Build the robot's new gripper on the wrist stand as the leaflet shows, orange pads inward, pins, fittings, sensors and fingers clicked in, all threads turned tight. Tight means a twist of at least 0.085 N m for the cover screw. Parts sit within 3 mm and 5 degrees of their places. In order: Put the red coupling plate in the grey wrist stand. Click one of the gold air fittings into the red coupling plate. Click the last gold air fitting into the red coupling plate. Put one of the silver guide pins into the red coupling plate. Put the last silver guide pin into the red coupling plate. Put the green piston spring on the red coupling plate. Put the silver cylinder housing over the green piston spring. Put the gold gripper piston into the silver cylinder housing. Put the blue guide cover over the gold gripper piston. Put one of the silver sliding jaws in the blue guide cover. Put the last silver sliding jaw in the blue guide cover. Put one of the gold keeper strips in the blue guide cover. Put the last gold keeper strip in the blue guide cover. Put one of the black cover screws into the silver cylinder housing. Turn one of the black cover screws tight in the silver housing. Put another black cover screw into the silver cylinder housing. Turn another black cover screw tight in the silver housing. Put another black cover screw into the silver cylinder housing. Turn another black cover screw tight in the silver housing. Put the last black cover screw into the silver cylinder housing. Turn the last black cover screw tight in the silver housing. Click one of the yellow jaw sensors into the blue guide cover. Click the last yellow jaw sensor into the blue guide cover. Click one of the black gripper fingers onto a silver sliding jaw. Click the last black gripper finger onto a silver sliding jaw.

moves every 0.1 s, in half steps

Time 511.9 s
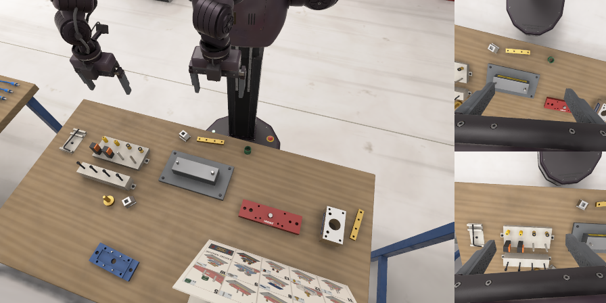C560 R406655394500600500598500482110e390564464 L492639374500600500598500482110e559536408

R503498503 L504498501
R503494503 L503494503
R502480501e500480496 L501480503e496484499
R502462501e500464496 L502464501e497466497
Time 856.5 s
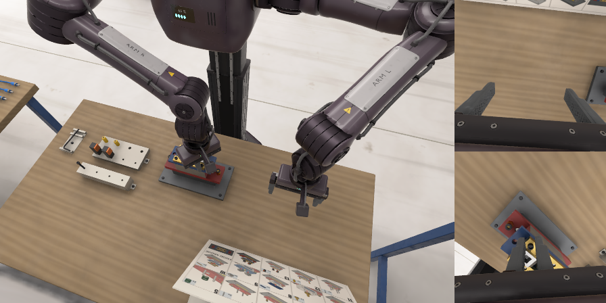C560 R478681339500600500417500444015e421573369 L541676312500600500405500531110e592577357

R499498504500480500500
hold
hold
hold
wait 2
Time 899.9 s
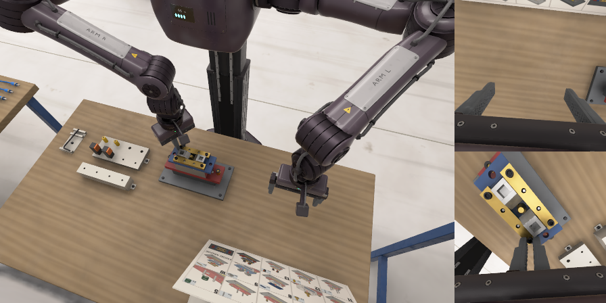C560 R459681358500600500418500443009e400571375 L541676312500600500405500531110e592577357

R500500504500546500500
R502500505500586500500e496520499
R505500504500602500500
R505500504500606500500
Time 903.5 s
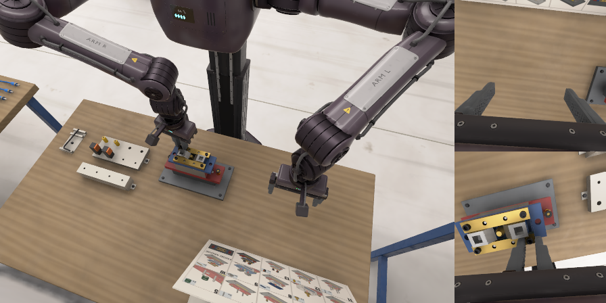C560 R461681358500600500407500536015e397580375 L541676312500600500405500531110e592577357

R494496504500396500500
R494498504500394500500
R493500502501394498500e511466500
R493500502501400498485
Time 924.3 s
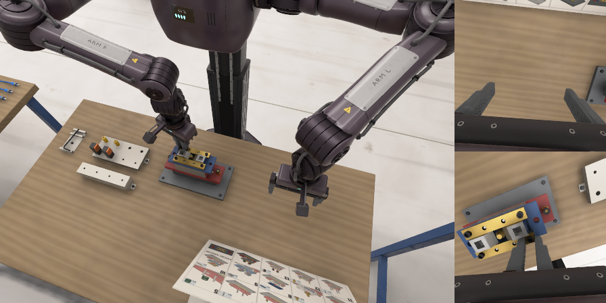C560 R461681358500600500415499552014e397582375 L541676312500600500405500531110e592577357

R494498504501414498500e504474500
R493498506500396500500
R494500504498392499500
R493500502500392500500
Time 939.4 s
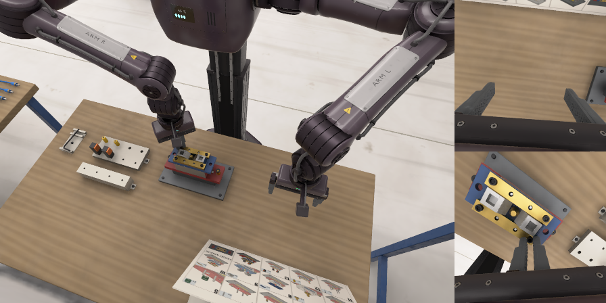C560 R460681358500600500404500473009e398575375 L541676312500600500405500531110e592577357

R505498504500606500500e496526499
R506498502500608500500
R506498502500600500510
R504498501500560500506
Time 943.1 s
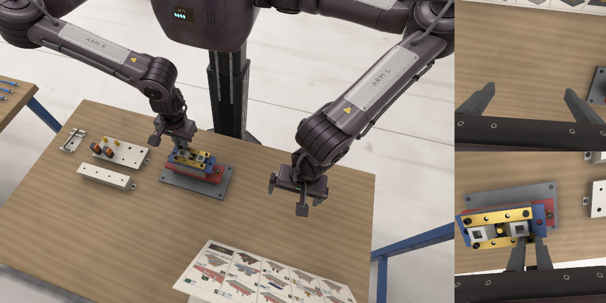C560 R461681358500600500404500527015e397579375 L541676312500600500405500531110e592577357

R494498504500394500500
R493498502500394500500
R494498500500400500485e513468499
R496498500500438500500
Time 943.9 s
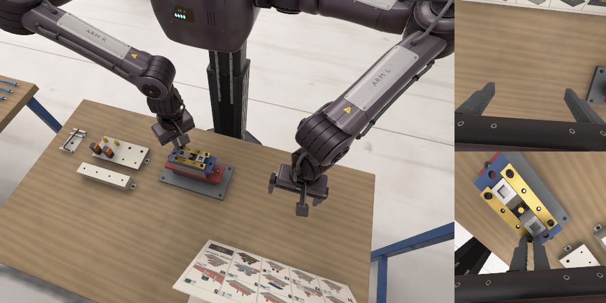C560 R459681358500600500419500442009e399572375 L541676312500600500405500531110e592577357

hold
hold
R500500504500546500500
R502500505500584500500
R502500505500560500500
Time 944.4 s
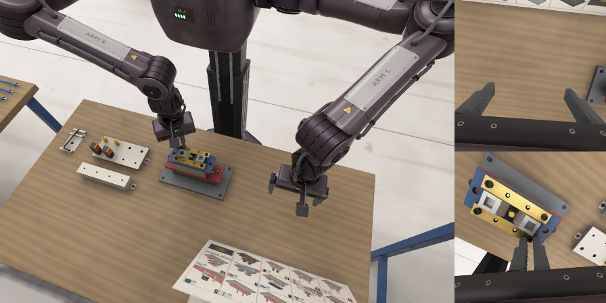C560 R460681358500600500403500475008e398575375 L541676312500600500405500531110e592577357

R501500503500522500500
hold
hold
R501500503500544500500
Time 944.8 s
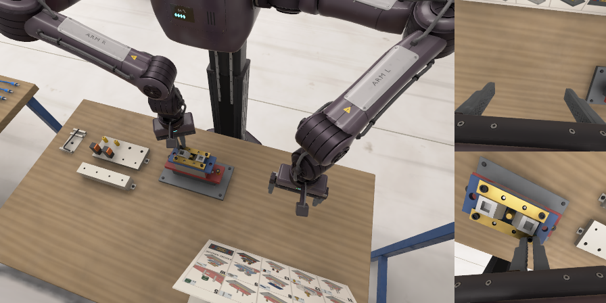C560 R460681358499600500401500484008e398576375 L541676312500600500405500531110e592577357

R503500503498584499500
R503500503498560499500e496514500
R501500503500522500500
hold
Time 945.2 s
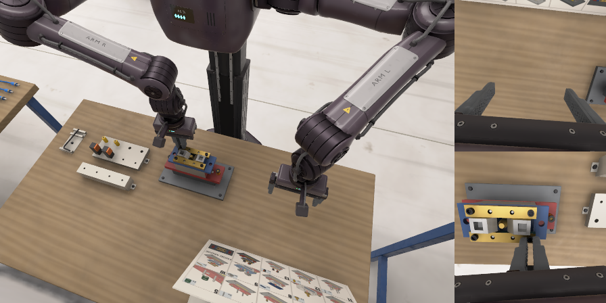C560 R461681358499600500402499520008e397579375 L541676312500600500405500531110e592578357

hold
R502500501501546498500
R504500501500584500500
R502500501498560499500
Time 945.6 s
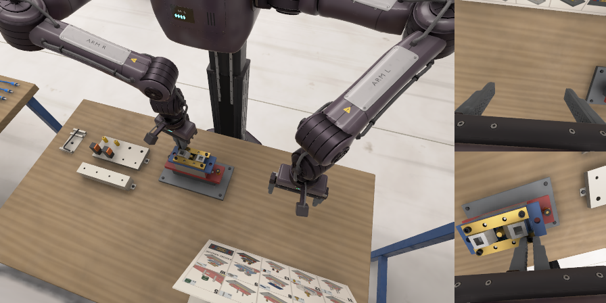C560 R461681358499600500416499554009e396582375 L541676312500600500405500531110e592578357

R501502503498522499500
R499502502
hold
R499502502500500500510
R499502502500500500506
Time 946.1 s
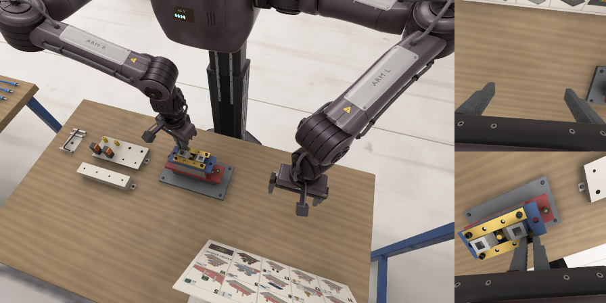C560 R461681358500600500419500558008e396582375 L541676312500600500405500531110e592577357

hold
hold
hold
hold
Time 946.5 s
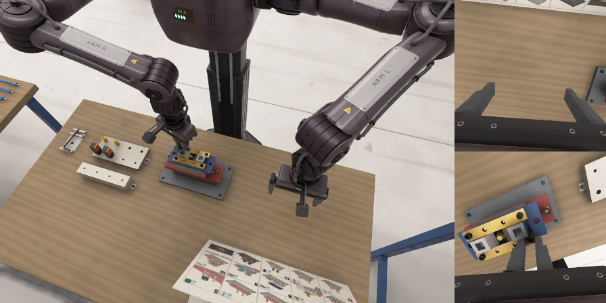C560 R461681358500600500419500558014e396583375 L541676312500600500405500531110e592577357

hold
hold
hold
R497486503
R490474505500504500503
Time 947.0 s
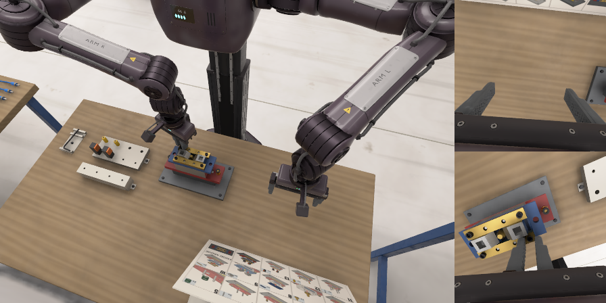C560 R461679358500600500419500558014e396582375 L541676312500600500405500531110e592577357

R467476513500518500500
R443486520500532500510e452490530
R423498528500540500500e436496544
R410506531500548500505e426506557
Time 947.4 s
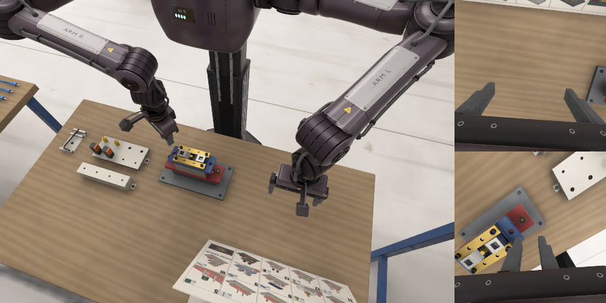C560 R447677362500600500436500577029e385580382 L541675312500600500405500531110e592577357

R405512534500550500500e422508568
R406516532500550500500e428510573
R408520531500550500500e438510575
R408524531500550500500
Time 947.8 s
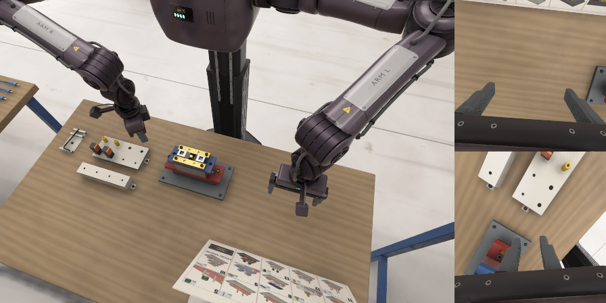C560 R426682368500600500471500596029e369582399 L541676312500600500405500531110e592577357

R408524531500548500500
R410528531500548500503
R410534531500548500500
R414540528500546500500
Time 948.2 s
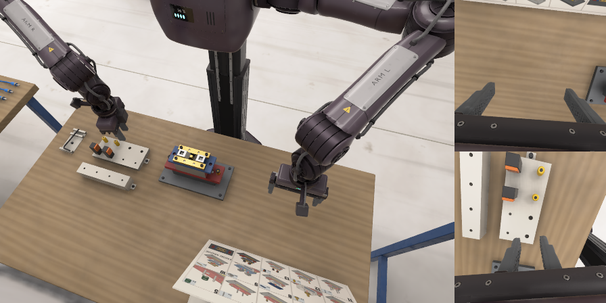C560 R406688374501600500508500600029e359586418 L541675312500600500405500531110e592577357

R423546526499542502500e485512554
R436550522499536502500
R457546516500522500500
R479536509500510500500
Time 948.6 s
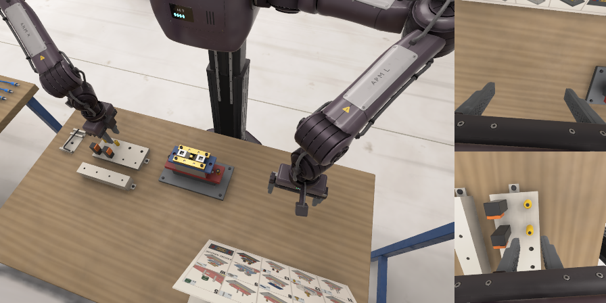C560 R394699378500600500530500595032e356589428 L541675312500600500405500531110e592577357

R492518503
R499504502
hold
hold
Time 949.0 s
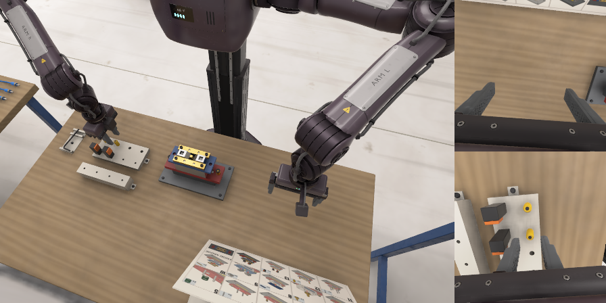C560 R393701378500600500531500595032e356590428 L541676312500600500405500531110e592577357

hold
hold
R502498501
hold
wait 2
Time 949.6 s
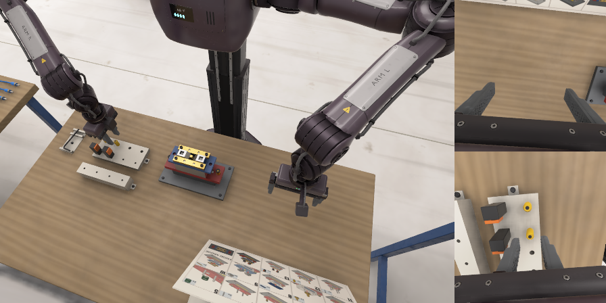C560 R394701378500600500531500595032e356590428 L541676312500600500405500531110e592577357

R502510501
R502524501
R500532500
R500532500
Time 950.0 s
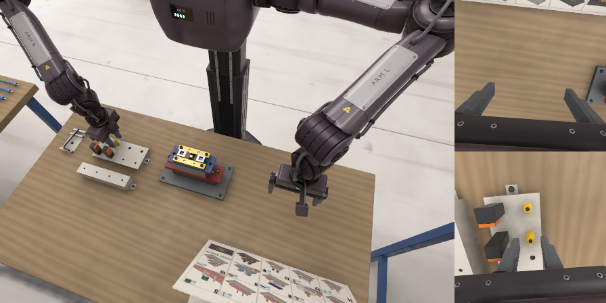C560 R394706378500600500531500595032e357592426 L541675312500600500405500531110e592577357

R501526503
R501518503
R501508503
hold
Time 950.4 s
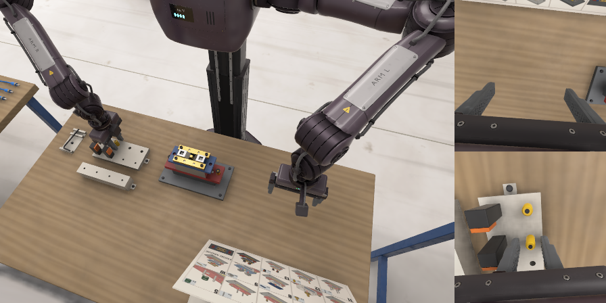C560 R394710378500600500531500595032e357594424 L541675312500600500405500531110e592577357

hold
R499498502500502500468
hold
R499500502500500500500
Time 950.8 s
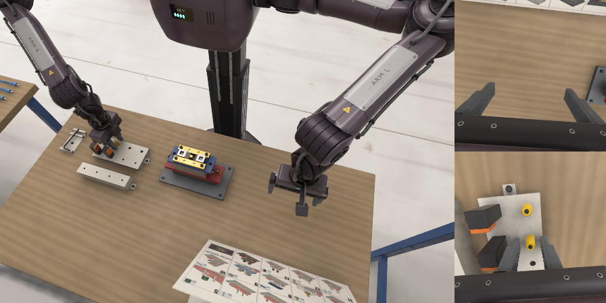C560 R394710378500600500532500595024e357594425 L541675312500600500405500531110e592577357

hold
hold
hold
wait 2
R499480502
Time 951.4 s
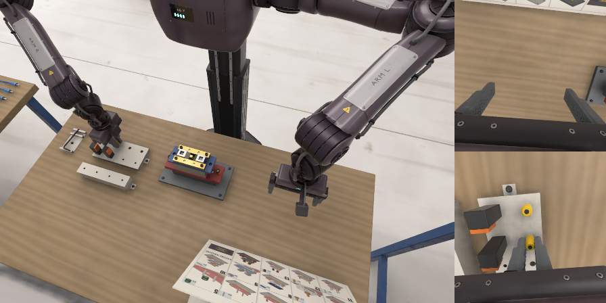C560 R394710378500600500532500595012e357594425 L541675312500600500405500531110e592577357

R502460501
R507444498e495474507
R516436498
R539432487
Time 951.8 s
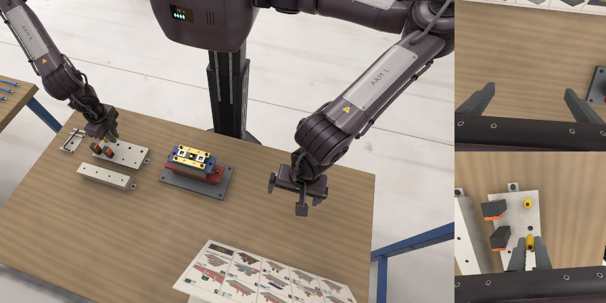C560 R395698377500600500532500595012e356589427 L541675312500600500405500531110e592577357

R563432475
R579440469
R586448467e527482414
R590456467e538482410
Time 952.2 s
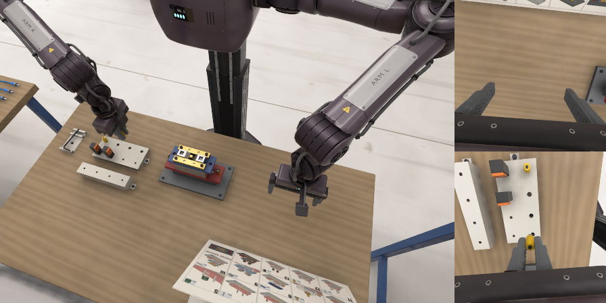C560 R409686372500600500532500595012e360585414 L541675312500600500405500531110e592577357

R593462466e547490409
R596466464e555490410
R593468466e565470412
R594472464e574466415
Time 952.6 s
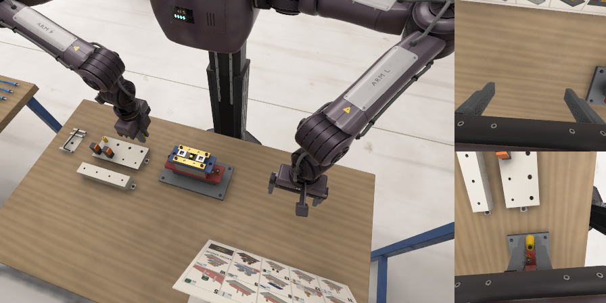C560 R430678364500600500532500595012e372581394 L541676312500600500405500531110e593577357

R596476464e582464423
R597480465e587472431
R596482464e590474441
R596484464e593476449
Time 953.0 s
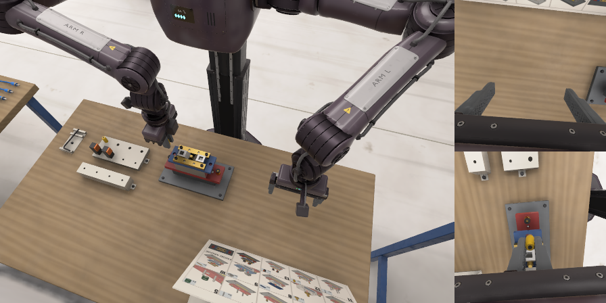C560 R455673354500600501532500595012e392574379 L541676312500600500405500531110e592577357

R596488463e597490454
R596496464e594506462
R593502466e592514469
R576514472
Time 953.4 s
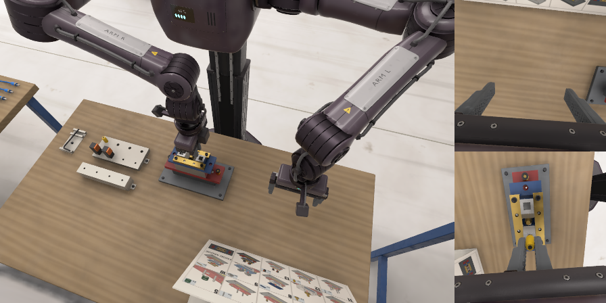C560 R477672346500600501532499595012e413574370 L541676312500600500405500531110e592577357

R553524480
R525526491
R504522500
R497514503
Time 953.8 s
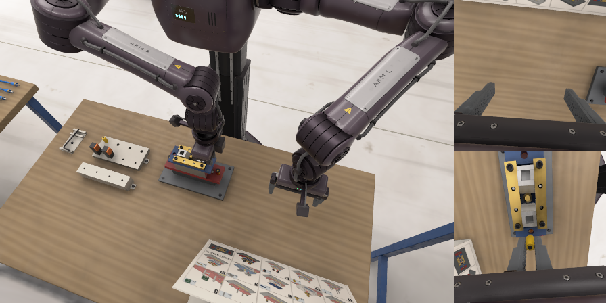C560 R484677343500600500531500595012e421578368 L541676312500600500405500531110e592577357

hold
hold
hold
R500504504
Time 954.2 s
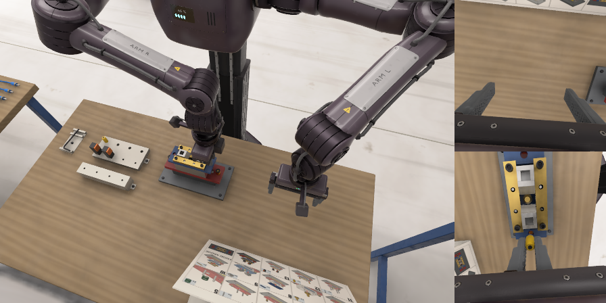C560 R484678343500600500531500595012e421578368 L541676312500600500405500531110e592577357

R500510504
R499512504
R499510504
R499510504
